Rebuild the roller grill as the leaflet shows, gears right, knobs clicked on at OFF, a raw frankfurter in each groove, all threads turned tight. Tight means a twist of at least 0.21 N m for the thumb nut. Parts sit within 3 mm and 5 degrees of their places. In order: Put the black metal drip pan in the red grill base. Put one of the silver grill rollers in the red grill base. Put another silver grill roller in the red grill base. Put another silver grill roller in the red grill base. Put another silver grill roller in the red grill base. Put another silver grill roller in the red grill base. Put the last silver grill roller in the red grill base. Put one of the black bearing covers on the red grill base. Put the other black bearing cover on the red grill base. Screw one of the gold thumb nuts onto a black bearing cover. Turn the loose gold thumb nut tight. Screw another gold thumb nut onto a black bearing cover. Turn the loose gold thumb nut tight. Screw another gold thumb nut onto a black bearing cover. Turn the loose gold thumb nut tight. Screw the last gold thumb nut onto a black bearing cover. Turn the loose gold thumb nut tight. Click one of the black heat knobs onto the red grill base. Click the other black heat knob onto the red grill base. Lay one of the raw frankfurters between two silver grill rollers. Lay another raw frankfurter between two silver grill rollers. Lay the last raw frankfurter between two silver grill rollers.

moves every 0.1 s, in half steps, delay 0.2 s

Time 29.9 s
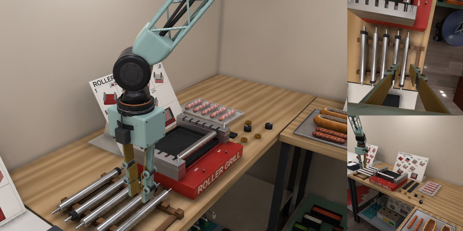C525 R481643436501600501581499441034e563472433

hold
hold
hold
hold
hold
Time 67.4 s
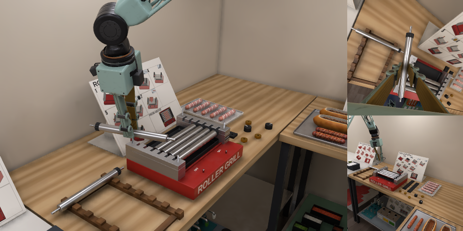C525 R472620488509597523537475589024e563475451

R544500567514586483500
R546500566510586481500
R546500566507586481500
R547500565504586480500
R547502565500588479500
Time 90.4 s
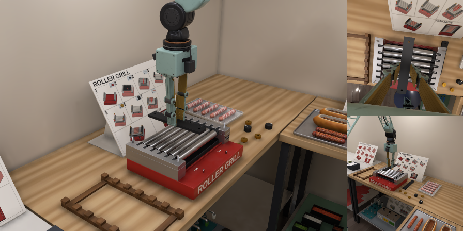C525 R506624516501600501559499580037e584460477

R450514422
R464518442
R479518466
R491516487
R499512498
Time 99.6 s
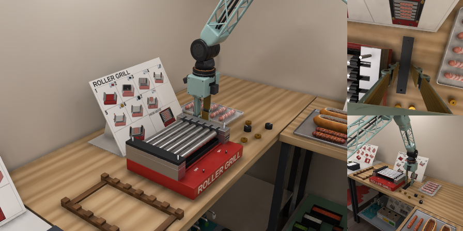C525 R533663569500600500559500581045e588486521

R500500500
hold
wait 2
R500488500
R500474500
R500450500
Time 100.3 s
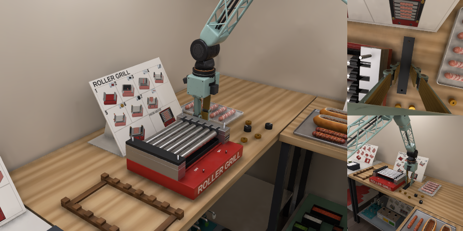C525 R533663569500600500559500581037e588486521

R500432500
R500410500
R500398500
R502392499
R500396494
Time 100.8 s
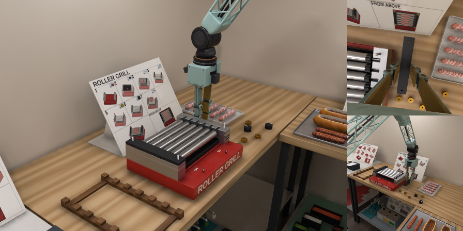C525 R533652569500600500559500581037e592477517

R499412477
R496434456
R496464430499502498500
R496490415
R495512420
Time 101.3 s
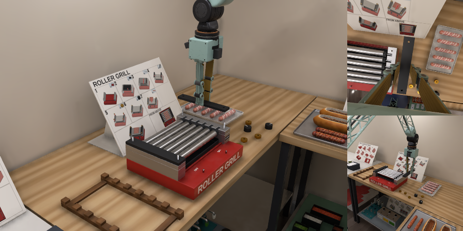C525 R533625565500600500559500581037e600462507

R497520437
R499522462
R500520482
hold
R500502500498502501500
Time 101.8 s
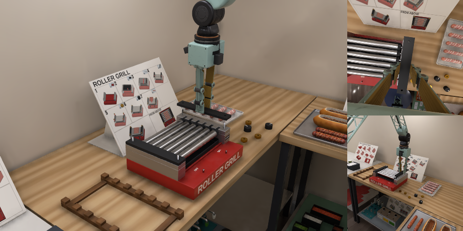C525 R532627547500600501559499581037e598458498

hold
hold
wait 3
R498500501
R498502501
R498506501
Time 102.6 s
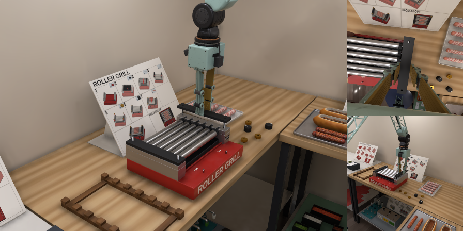C525 R532628547500600500560500580037e598458498

R500508500
R500510500
R500510500
R500510500
R500510500
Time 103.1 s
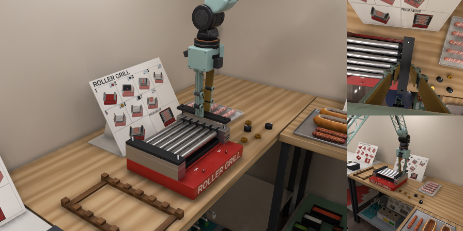C525 R532630547500600500560500580037e597459499

R500510500
R500512500
R500512500
R500510500
R500510500
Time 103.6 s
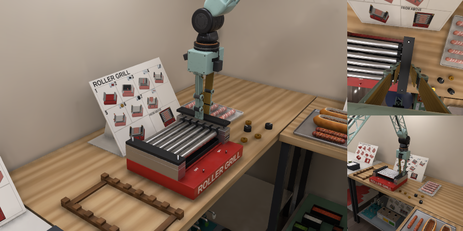C525 R532632547500600500560500580037e596461500

R500510500
R500510500
R502508499
R500508500
R500508500
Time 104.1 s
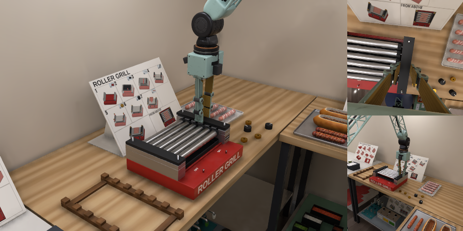C525 R532636547500600500560500580037e594463501

hold
R500500500
hold
hold
hold
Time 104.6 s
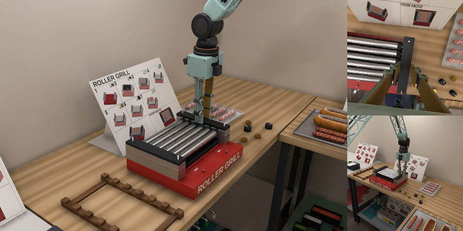C525 R532637547500600500560500580037e594463501

hold
hold
R500500500500500500510
R500500500500500500508
hold
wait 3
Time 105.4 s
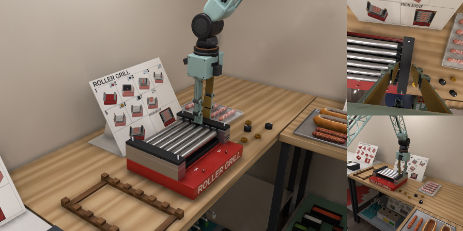C525 R532637547500600500560500580045e594463501

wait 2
R500488500
R503474500500498500500
R506454500500494500500
R512444498500486500500
R526448496500470500500
R543460495500454500500
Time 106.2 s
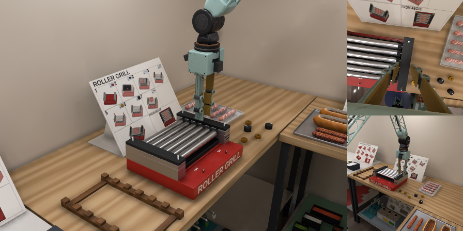C525 R532632547500600500558500581045e597460499

R556484495499438498500
R564500492499428498500
R567510493500422497500
R570510493500420497500
R569512491500422497497
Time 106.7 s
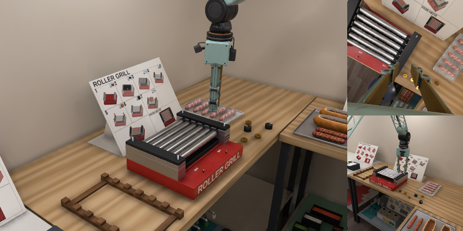C525 R542623546499600500524500597045e606451497

R567516493499422498500
R564518492499426498500
R557530493500434497500
R544550496500450497500
R527570498500470497500
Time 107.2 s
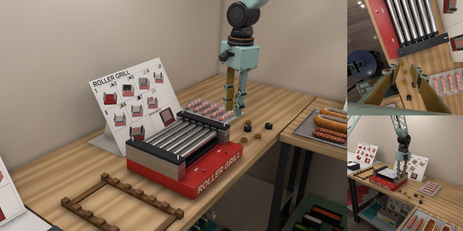C525 R559627544499600500455499589042e614447498

R512580498500486497500
R503578497
R500566500
R500546500
R502528499
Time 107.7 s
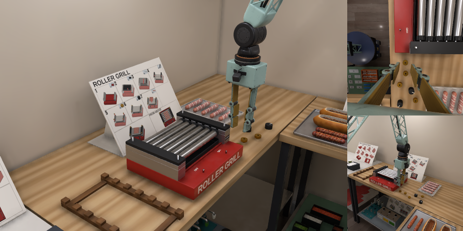C525 R568643543500600500428500570042e608455506

R500512500501500502500
hold
hold
hold
hold
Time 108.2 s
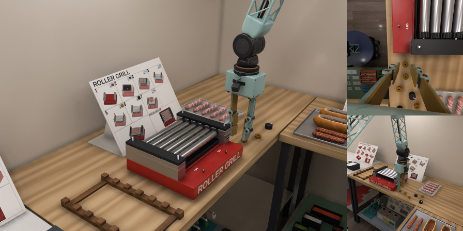C525 R568652543500600500429500570042e604460509

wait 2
R500510500
R500524500
R497542500
R497548500
R498540501
R500528500
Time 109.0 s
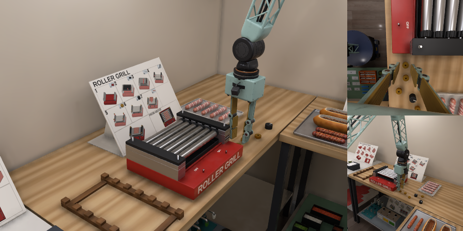C525 R568656543500600500429500570042e602463511

R500512500
hold
hold
R500500500500500500460
R500500500500500500460
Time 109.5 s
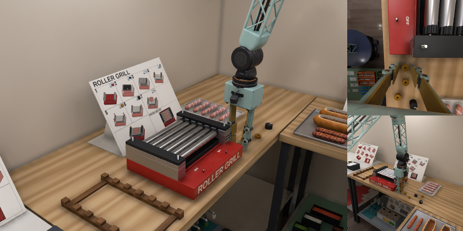C525 R567663543500600500429500570042e599468514

R500500500500500500460
R500500500500500500468
hold
hold
hold
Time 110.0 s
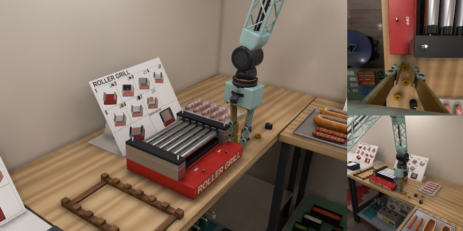C525 R567663543500600500429500570026e599468514

hold
R500488500
R500472500
R500444500
R500422500
R500400500
R499392498499498498500
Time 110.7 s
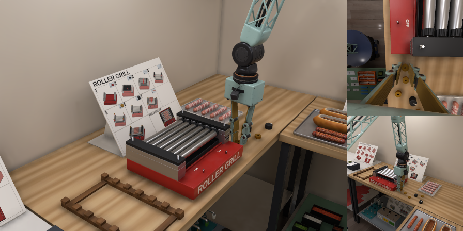C525 R567657543500600501429499570026e602464511

R492394491499492498500
R483406480499484498500
R462430459499468498500
R443454439499452498500
R424478417497436497500
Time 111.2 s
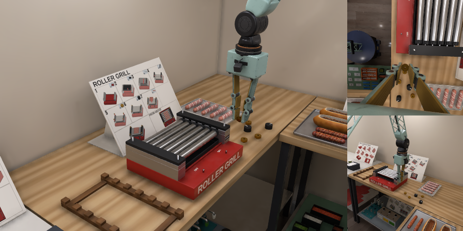C525 R567633541499600501426499567025e614447498

R416490404499426498500
R409496396497420500500
R409496396497420503500
R410498398495420504500
R410498398495422504500
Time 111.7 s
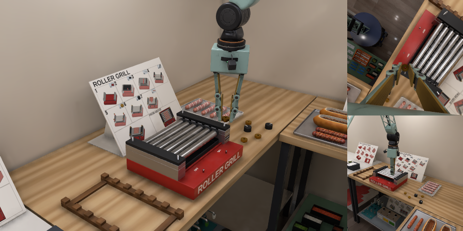C525 R549624522501600502402501521025e606444482

R409496396496420501500
R409496396496420501500
R412500399496422501500
R417504405495428504500
R430510421495440504500
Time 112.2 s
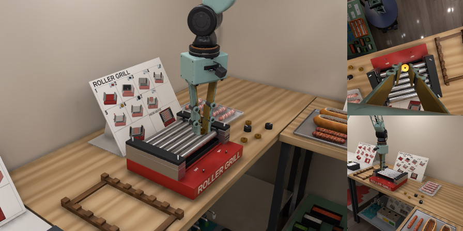C525 R524623493502600502417503445025e593448466

R447518440495454504500
R470522465495472504500
R487518485495488504500
R497512497
hold
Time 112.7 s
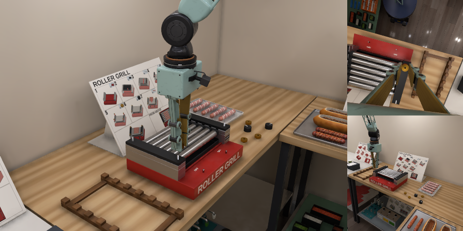C525 R508626476502600501451502413025e583454456

hold
R500498500
hold
hold
hold
hold
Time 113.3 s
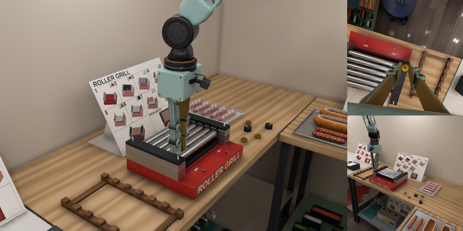C525 R507627475500600500453500412025e583454456

R500502500
R500504500
R498506501
R498508501
R498510501
R500510500501500502500
R500510500
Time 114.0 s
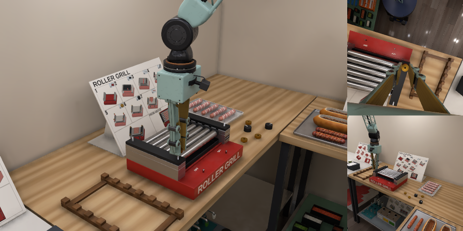C525 R507629475500600499453500412025e582455457

R500510500
R500510500
R500510500
R500512500
R500512500
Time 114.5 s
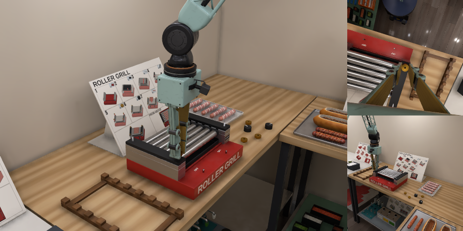C525 R507632475500600500453500412025e581456457

R500510500
R500500500
hold
hold
hold
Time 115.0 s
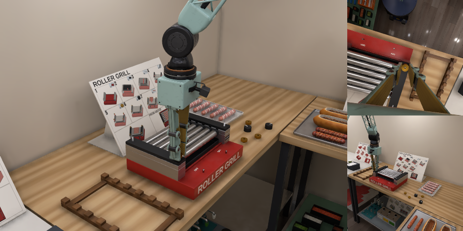C525 R507633475500600500453500412025e580457457

hold
hold
R500500500500534500500
R500500500500568500500
R500500500500584500500
R500500500500584500500
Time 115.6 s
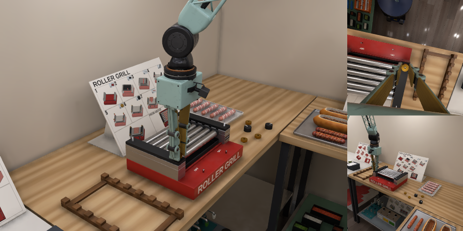C525 R507633475500600500446500416025e580457457

R500500500500584500500
R500500500500584500500
R500500500500584500500
R500500500500584500500
R500500500500584500500
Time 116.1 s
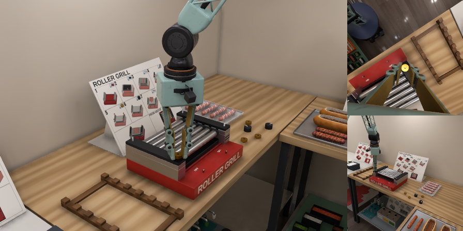C525 R507633475500600500401500484025e580457457

R500500500500584500500
R500500500500586500500
R500500500498586501500
R500500500498584501500
R500500500500584500500
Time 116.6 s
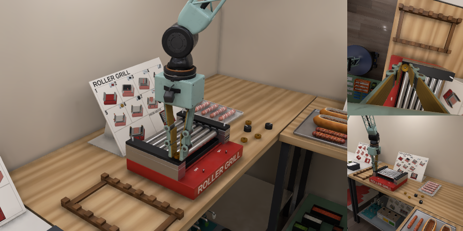C525 R507633475500600500414500552025e580457457

R500500500500584500500
R500500500500586500500
R500500500498586501500
R500500500500584500500
R500500500500584500500
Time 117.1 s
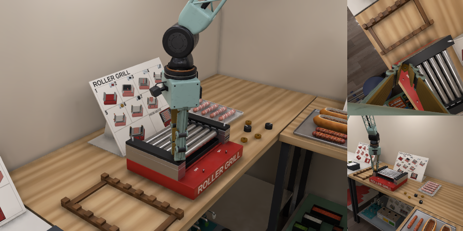C525 R507633475500600500483500598025e580457457

R500500500500586500500
R500500500498586501500
R500500500500584500500
R500500500500584500500
R500500500498584501500
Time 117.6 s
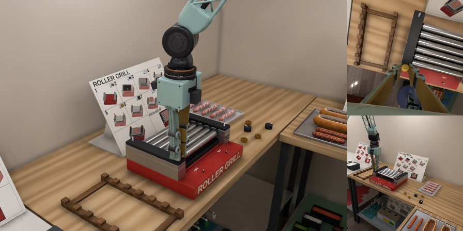C525 R507633475500600500556500583025e580457457

R500500500498586501500
R500500500500586500500
R500500500500586500500
R500500500500584500500
R500500500500584500500
